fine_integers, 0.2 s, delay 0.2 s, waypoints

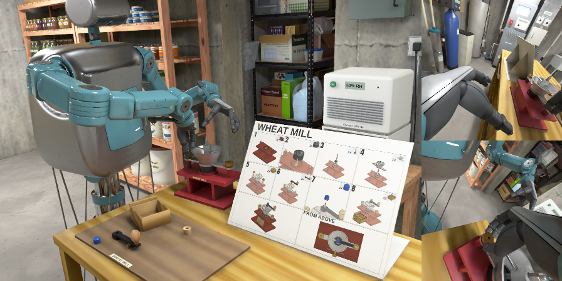R 374 -4 134, 0 0 -100, -21 98 0, 19, tips 12 30 124, 24 64 125, 7 64 125. L 388 215 167, 4 -82 -57, -99 -12 9, 96, tips 15 12 123, 21 -106 124, 4 -106 125. Base. Camera 1002 -1079 550, -43 85 -29, 90 43 -7
37409,-417,13390,3368,-31228,7,1863,1151,3009,12382,2418,6367,12493,680,6379,12519,38844,21526,16656,17592,-14889,8295,9600,1514,1193,12311,2122,-10562,12426,405,-10615,12531,0,0,0

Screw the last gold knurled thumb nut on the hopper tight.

37308,-396,13401,-75,-31392,99,423,2051,6014,11182,2177,4988,12010,578,4876,11882,38857,21523,16717,17591,-14892,8300,9600,1514,1192,12311,2123,-10561,12426,405,-10614,12531,62,14,0
